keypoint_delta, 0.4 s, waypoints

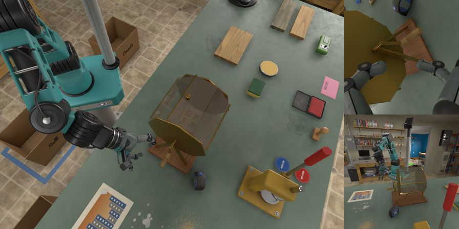R -50 656 173, 68 73 -5, -67 59 -45, 38, tips 0 -27 108, 19 83 111, 0 26 109, -19 84 110. Camera 875, 4 90 42, 100 -5 0

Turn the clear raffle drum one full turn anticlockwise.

R513560503506482431498503502t500500500i500502498m500500500r500503497
